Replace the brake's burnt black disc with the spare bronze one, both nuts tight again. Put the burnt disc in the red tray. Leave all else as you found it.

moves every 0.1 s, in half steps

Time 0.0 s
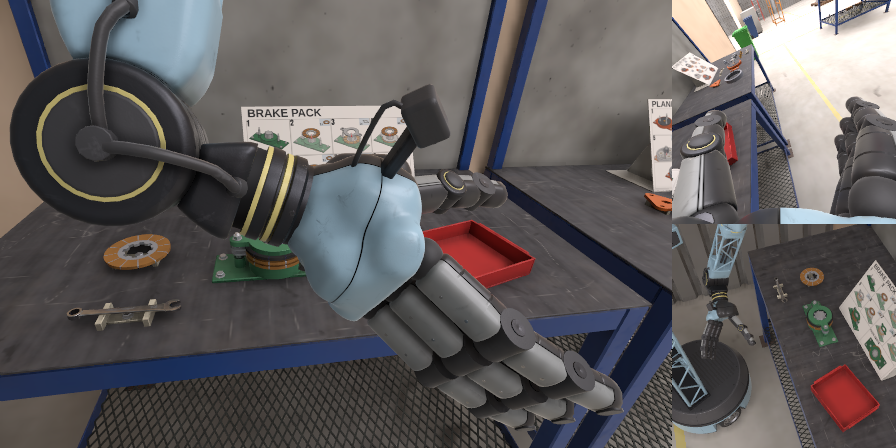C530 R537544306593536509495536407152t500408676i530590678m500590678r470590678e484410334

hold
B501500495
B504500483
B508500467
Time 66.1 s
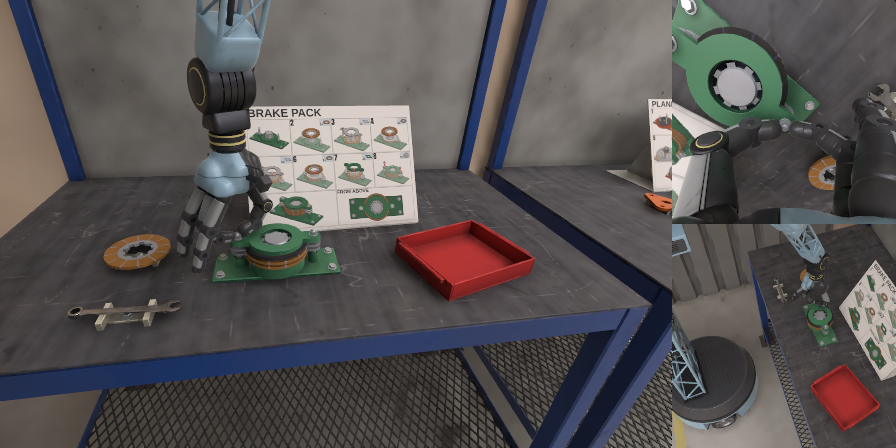C530 R457595399500600500430500429008t500485657i530598676m500517661r470596676e487426352

R502500499500556500500
R500502500500582500500
R500502500500600500500t500498500m500501500e456482516
R498500501500606500500t500497500m500502500
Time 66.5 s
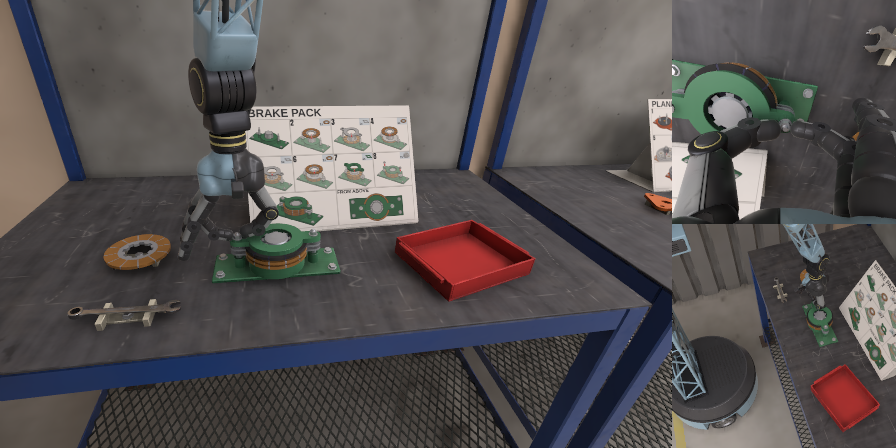C530 R458596399500600500402500479012t500483657i530598676m500519661r470597676e481422354

R500500500497606499500t500496500m500503500
R498500501498604501500m500503500
R500500500500604500500i500503498m500502500r500504498
R499500498499606498500t500500501i500509495m500499499r500511494
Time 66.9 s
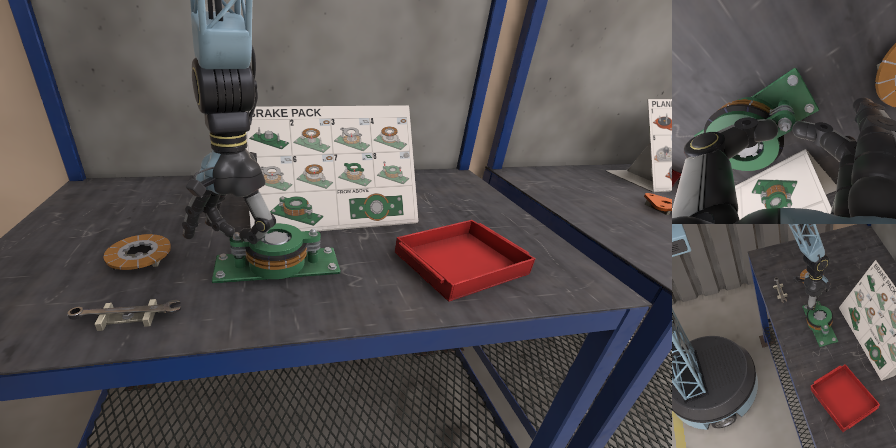C530 R458596399500600500414500551017t500480657i530599675m500521661r470599675e471419357

R499500498499606498500t500504501i500526482m500495499r500527481
R499500498500604500500m500494500r500524483
R500500500500598500500t500504500m500495500
R500500500498590501500t500498500m500495500
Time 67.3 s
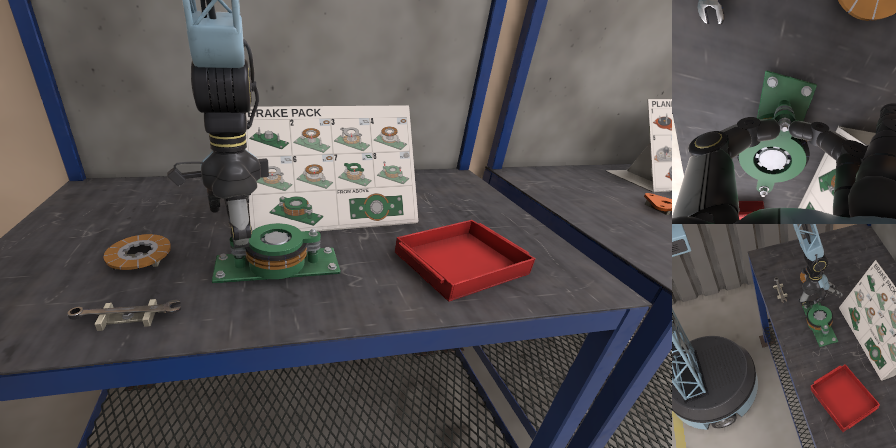C530 R458596399500600500470500595010t500483658i530623658m500516661r470624657e461418360

R498500501500552500500t500500499i500501499m500498498r500501500
R500500500500504500500t500502498i500496503m500495497r500495504
R499500498500454500500t500505497i500493506m500493496r500493506
R500498500500418500500i500492506r500490508
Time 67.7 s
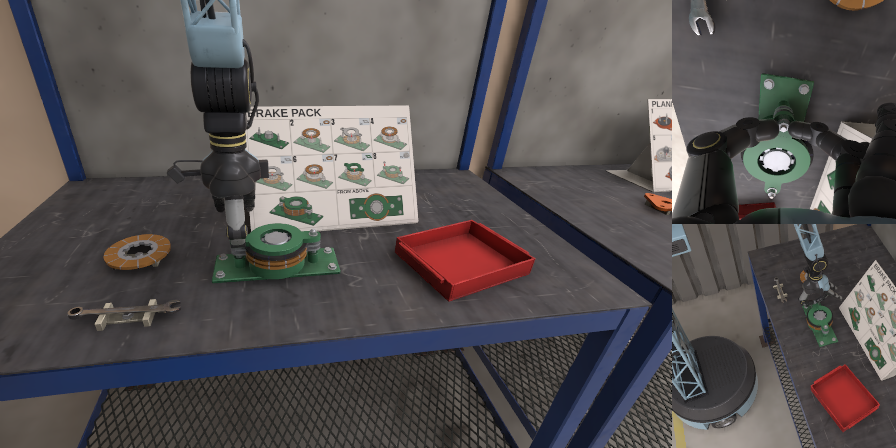C530 R457596399500600500465500594010t500482658i530619662m500515660r470616664e460418360

R500498500500398500500t500506497i500492506m500492496r500493505
R500500500500394500500i500492506r500495503e550508488
R502500499500394500500i500492505r500498501
R502500499500394500500i500492505
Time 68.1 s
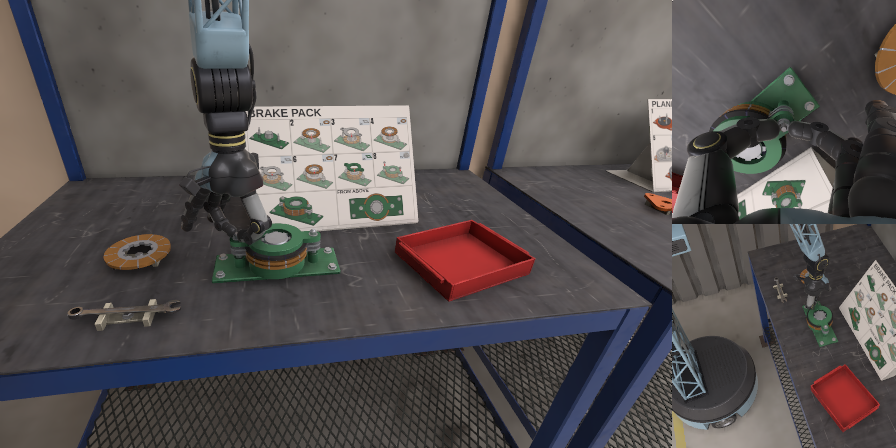C530 R457596399500600499411500545010t500482658i530609669m500516660r470604673e469419358

R502500499500394500500i500492505
R502498499501396502500i500492505r500504497
R502500499501398502500i500492505
R502500499501398502500
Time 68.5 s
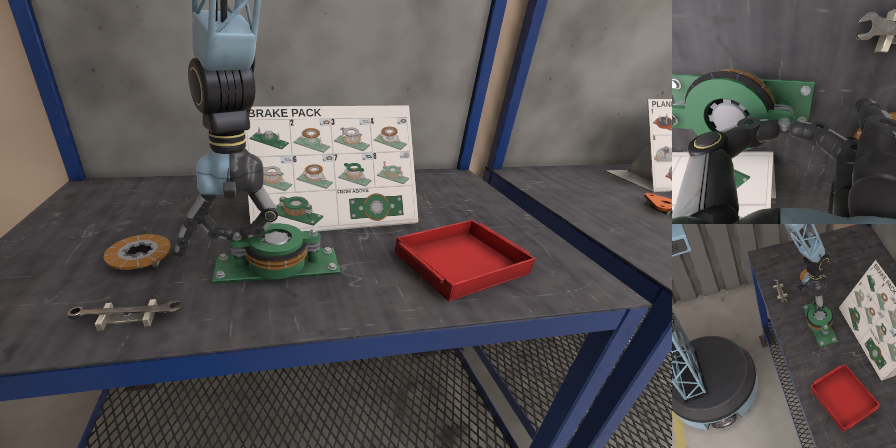C530 R457596399500600500404500473010t500483658i530600675m500516660r470602674e479422355

R502500499500404500500e551520481
R503500501500412500500i500499500m500490495
R503500501500442500500t500502499i500501499m500495498r500503498
R503500501500490500500t500499500i500501499m500499500r500501500
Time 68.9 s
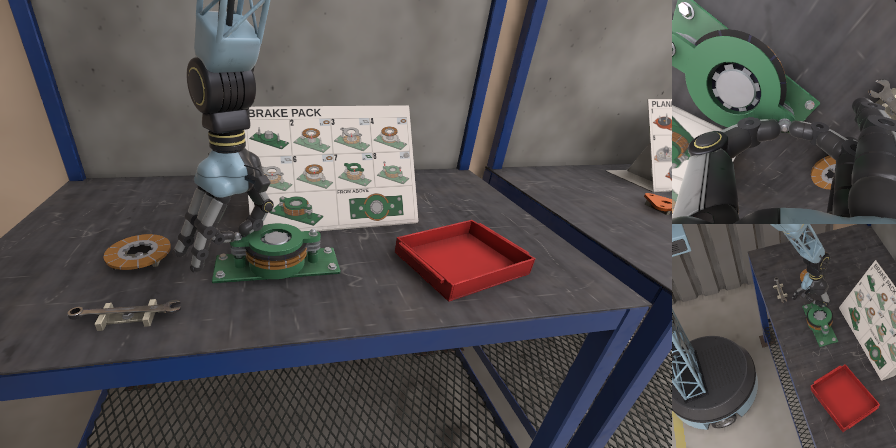C530 R457595399500600499430500428010t500483657i530598675m500516661r470601675e487426352

R502500499500540500500i500501500m500501500
R500500500500578500500
R498500501500598500500t500498500m500501499e458478515
R500500500500606500500t500497500i500501499
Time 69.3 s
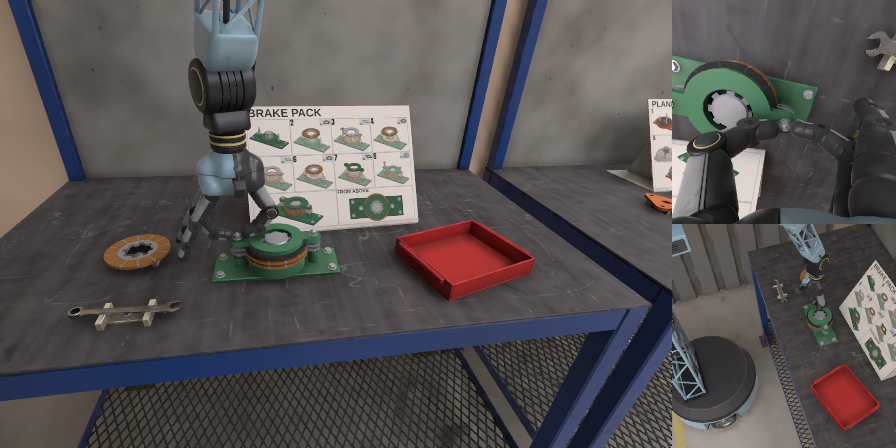C530 R457596399500600500403500475013t500482657i530599675m500518661r470602674e482423354

R500500500500606500500t500496500i500504497m500503499r500504498
R499500498500606500500
R499500498499606498500i500509495m500502500r500507495
R500498500499606498500i500513492m500500501r500508495
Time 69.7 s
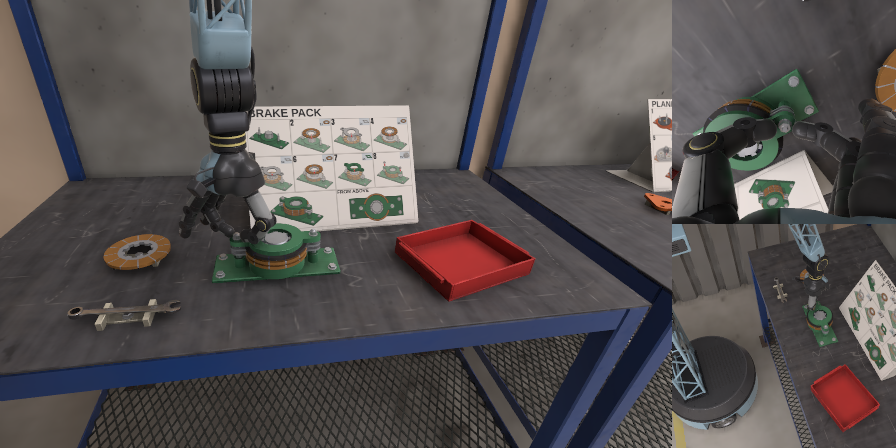C530 R458596399500600500412500548019t500479657i530606671m500521660r470605672e471419357

R500498500500604500500t500504500i500521485m500497500r500520485
R500500500500604500500t500505501m500495500
R499502498498600501500m500495500
R498500501498592501500t500504500m500495500
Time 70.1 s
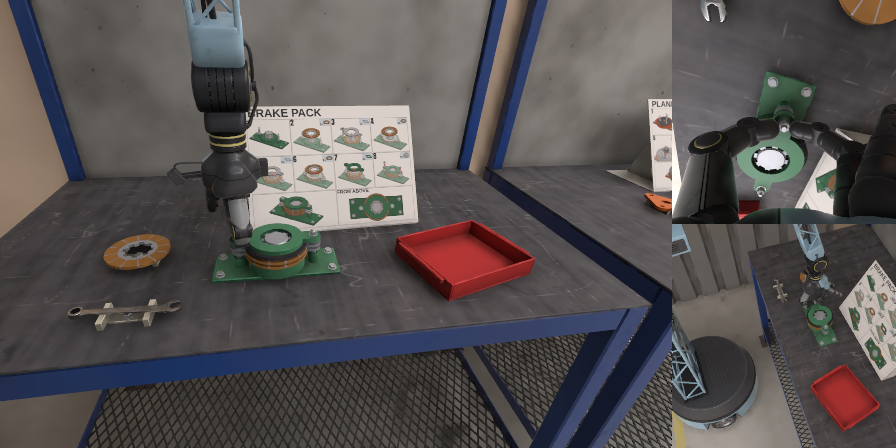C530 R458596399500600500467500594010t500483658i530624657m500516660r470622660e462418360

R500500500500562500500t500499500m500495500
R500500500499514498500t500500499m500497498r500502498
R500500500500464500500t500502497i500497503m500495496r500499501
R500500500500424500500t500505497i500492507m500492495r500494505e536504491
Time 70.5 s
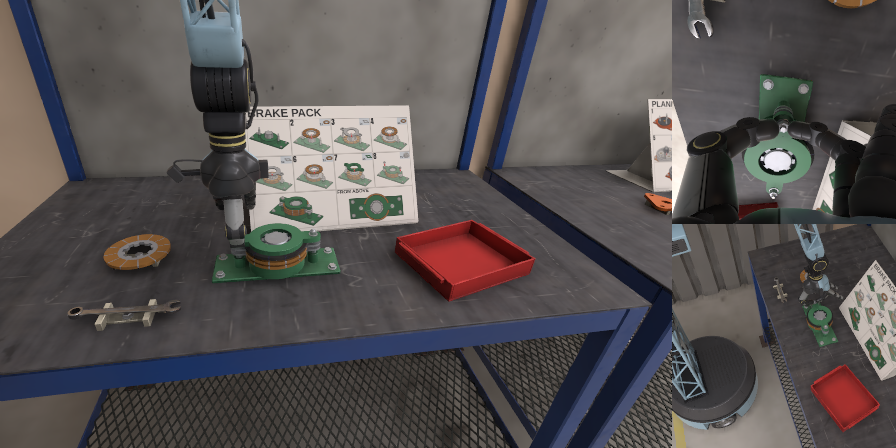C530 R457596399500600500468500595009t500482658i530623659m500514660r470621660e459418360

R502498499500400500500i500491508m500493496r500491507
R501498497500394500500t500505497i500491507m500492496r500491507
R500498500500394500500t500504498i500492506m500493497r500492506
R502498499501394502500t500503499i500496503m500496498r500496503
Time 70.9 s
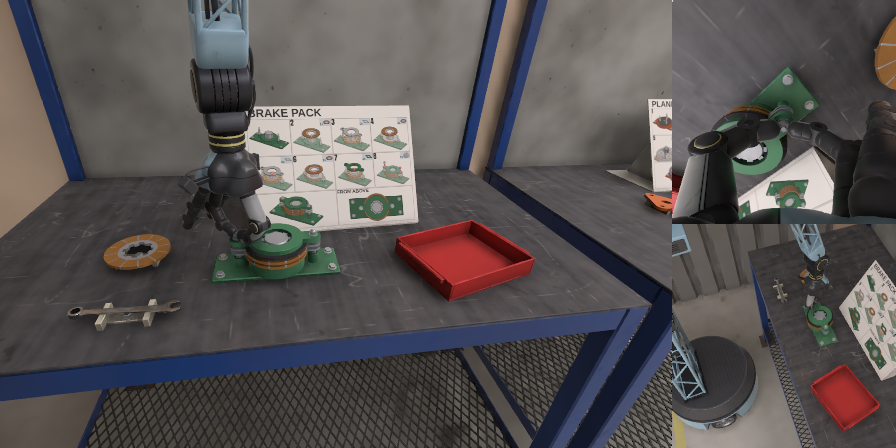C530 R457596399500600499412501548008t500483658i530612667m500514660r470611668e468419358

R502498499501394502500r500501499
R502498499500396500500i500501499r500504497
R502498499500396500500t500502499i500503498m500495498
R502498499500398500500i500502498r500501499
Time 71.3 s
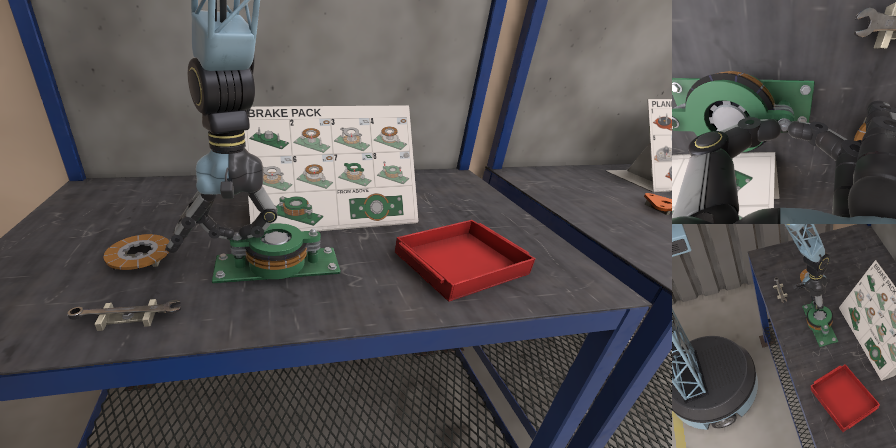C530 R457596399500600499403500476008t500484658i530614666m500515660r470614666e479422355

R502498499501402502500e554518479
R502498499501410502500
R503498501500428500500i500497502m500494497r500498501
R503498501500460500500
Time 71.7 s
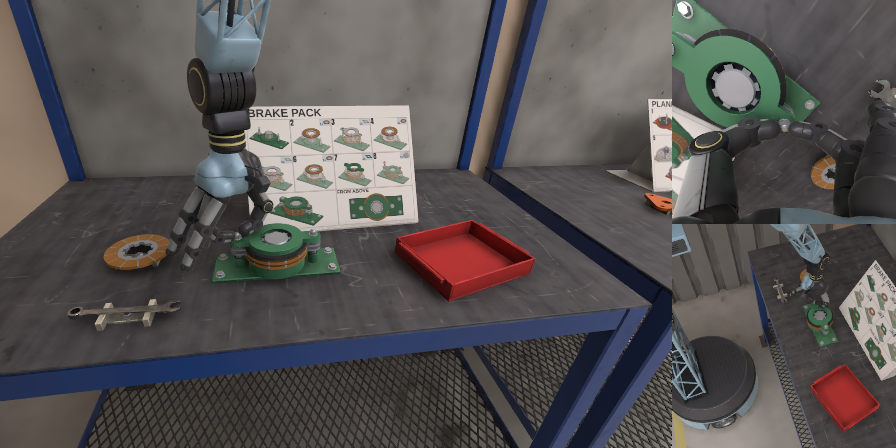C530 R457596399500600499432500426008t500484658i530612667m500515660r470612667e488426352

Rt500502498i500496503r500497502
Rt500503498i500496502m500493496r500495503
Ri500496502m500492496r500494504
Ri500497502m500493496
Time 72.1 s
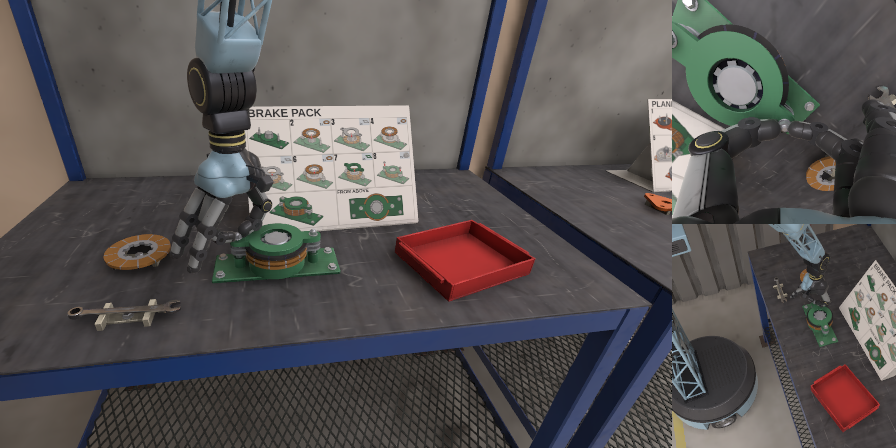C530 R457596399500600500434499425008t500484658i530607670m500515660r470606671e489426351

R502498499500516500500t500501499i500501500m500497499r500501500e497498502
R502498499500532500500t500499500i500503499m500501500r500504497
R500498500500560500500
R499498498500584500500t500499500m500501500e462482514
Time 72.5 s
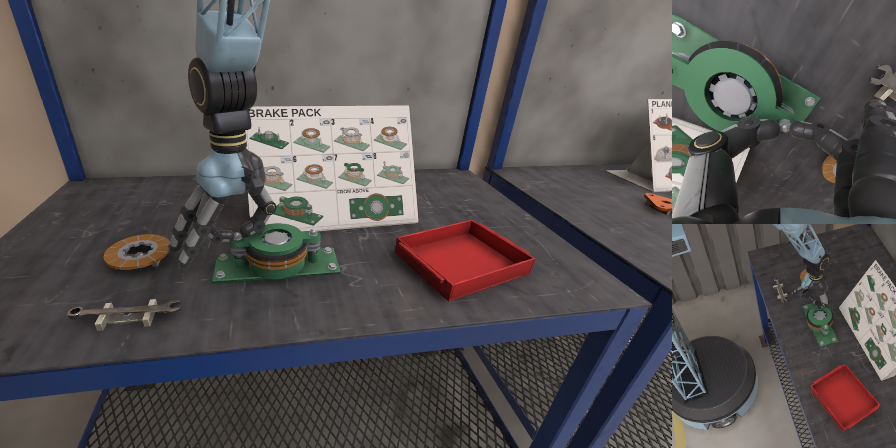C530 R458595399500600500415500447011t500483658i530610669m500517661r470609669e486425352

R497500499500600500500t500498500m500501500
R500500500499606498500t500497500i500501499m500502500
R500500500499606498500t500495500m500504500
R497500499500606500500t500496500i500500499
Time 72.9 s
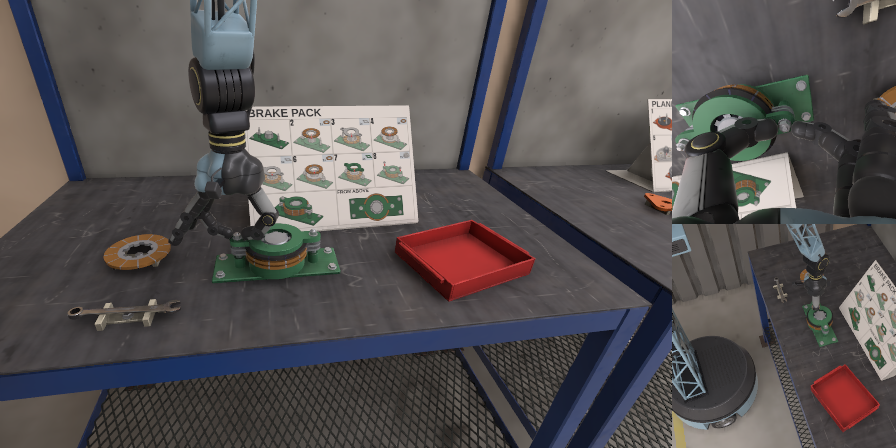C530 R457596399500600500402500518017t500479658i530610669m500520661r470610668e476421356

R499500498500604500500i500505496m500501499r500505497
R500498500500604500500t500502500i500515488m500499499r500515489
R500500500498604501500t500506500m500495500
R500500500498604501500m500495500
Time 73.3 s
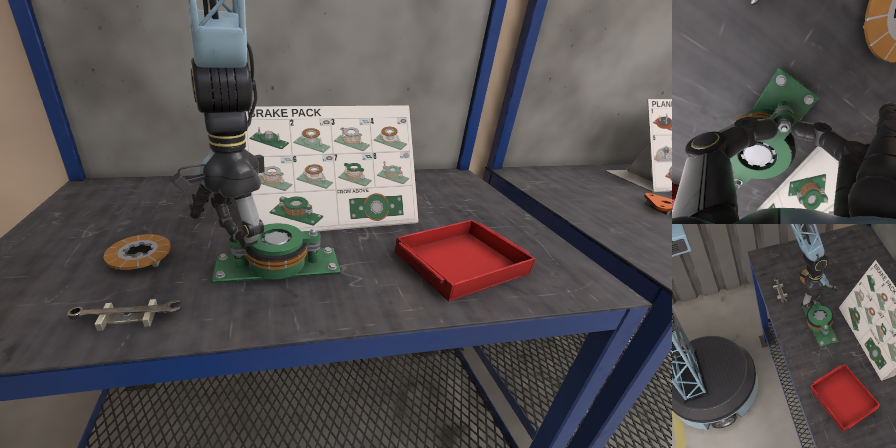C530 R457596399499600500440500580013t500481658i530623658m500518660r470623658e466418359

R500500500499598498500m500495500
R499500498499588498500t500498500m500498500
R497500499t500500499i500499501m500497498
R500500500500498500500t500502498i500493506m500495497r500496503e508500498
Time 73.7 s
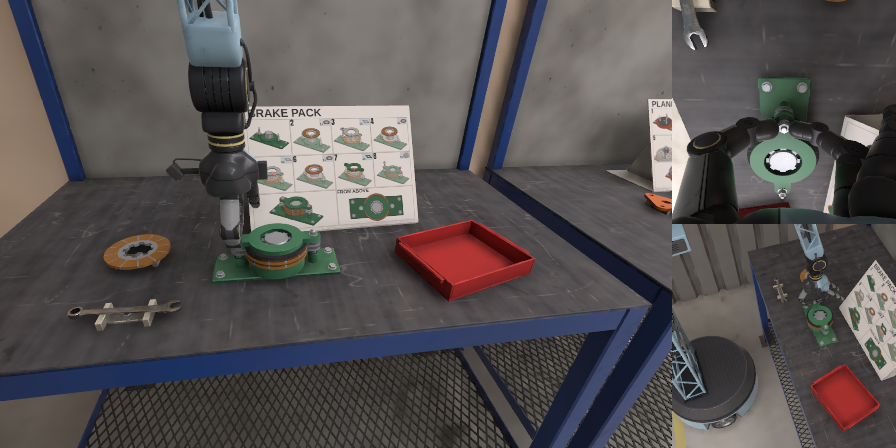C530 R457595399500600500484500599010t500482658i530624657m500516660r470624657e458417361

R502500499500448500500t500504497m500492495r500492507
R502500499500416500500i500492506
R499498498500398500500t500504498i500492506m500491496r500492506
R501498497500394500500i500492506r500491506
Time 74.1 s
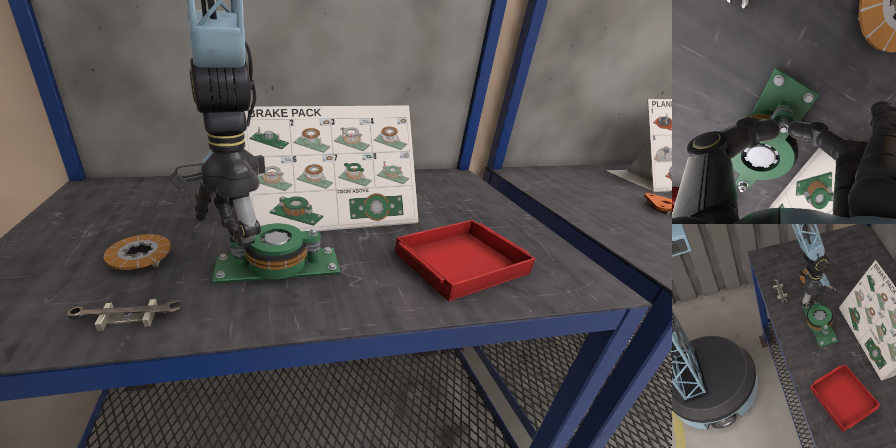C530 R457595399500600500432500573009t500482657i530614665m500515660r470614666e465418359

R502500499501394502500t500505498i500492505r500492505
R502500499501394502500i500492505r500492505
R502500499500394500500i500492505r500492505
R502500499500394500500i500492505r500492505
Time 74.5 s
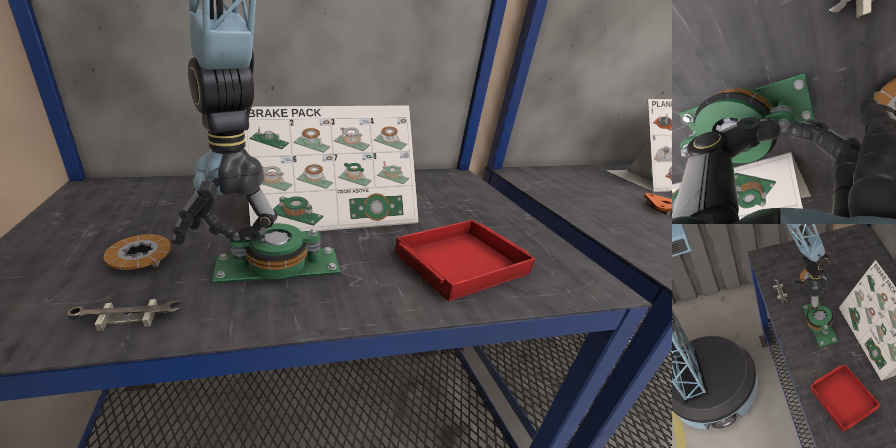C530 R457595399500600500400500507009t500483657i530604672m500515660r470604672e475420356

R500500500500396500500i500492504r500493504
R500500500501400502500e557522479
R500500500501406502500
R501500502500412500500i500497501
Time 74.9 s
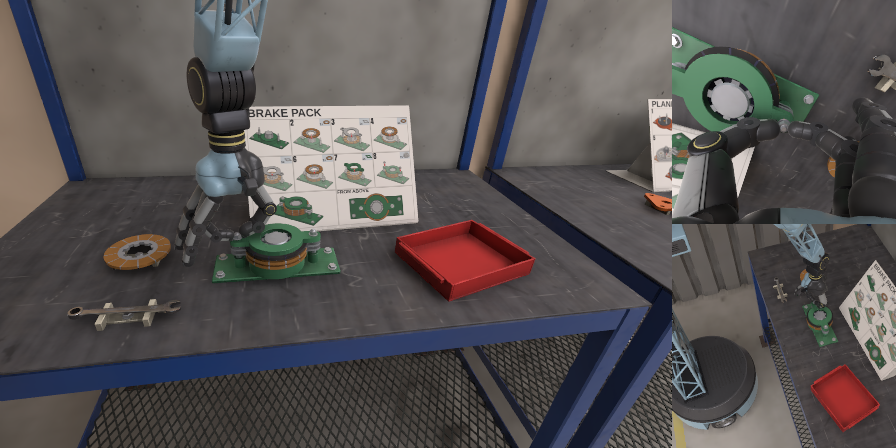C530 R457595399500600500419500441009t500483658i530597675m500515660r470599675e485424352

R501500502500446500500t500502499i500499500m500496498
R500500500500496500500t500499500i500501500m500499500r500501500
R500500500500546500500m500501500e487492505
R500500500500578500500t500498500
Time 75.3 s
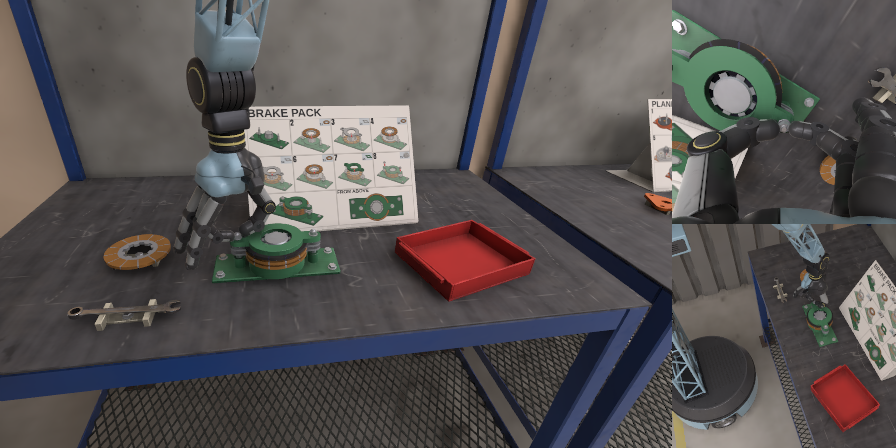C530 R457595399500600499417500444011t500482657i530598675m500516660r470600675e487425352

R500500500500598500500m500501500
R500500500500604500500t500498500m500502500
R498498501500606500500t500497500m500503499
R500500500500606500500m500503499
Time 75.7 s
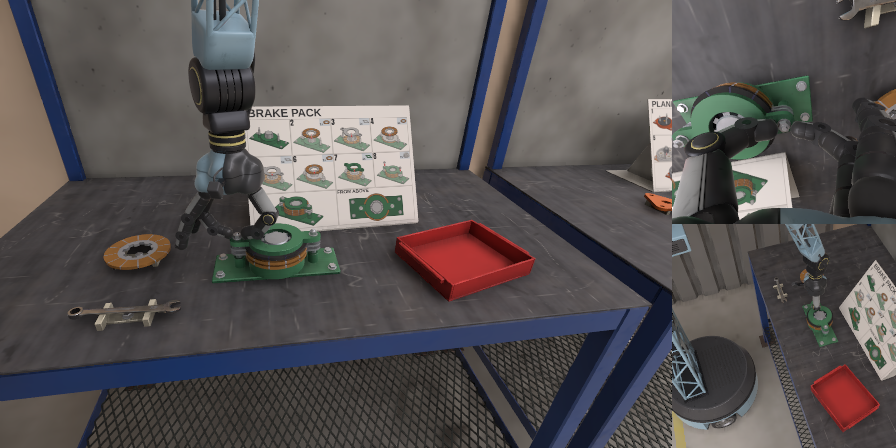C530 R457595399500600500401500515016t500480657i530598675m500519660r470600675e477421355

R499500498499606498500i500506496m500502500r500505496
R500500500499604498500i500516491r500515490
R498498501500604500500t500504500i500526482m500496500r500524483
R499500498498604501500t500505500m500495500
